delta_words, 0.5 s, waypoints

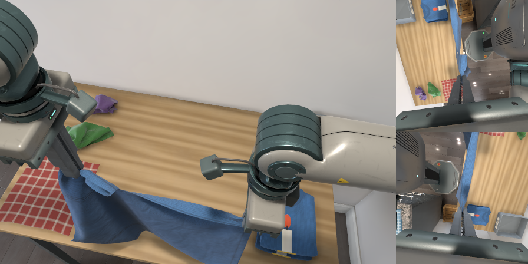R 109 539 186, 0 100 0, 18 0 98, 4. L -202 451 243, 0 100 0, -18 0 -98, 4. Base. Camera 961, 2 81 58, 100 -2 0

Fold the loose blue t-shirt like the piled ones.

R away 1 tipaway 0 close 2 L away 1 tipaway 0 close 2 B500500500
